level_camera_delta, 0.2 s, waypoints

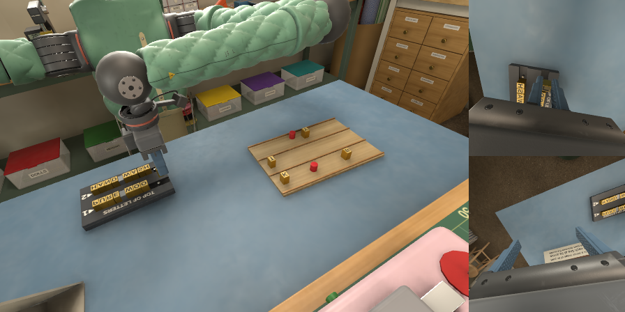R -592 168 295, 0 100 0, 93 0 36, 110. L -196 371 399, 1 100 1, 42 1 -91, 17. Camera 442, -6 66 75, 100 8 0

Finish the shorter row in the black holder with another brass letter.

R500500500 L477503491500495500493
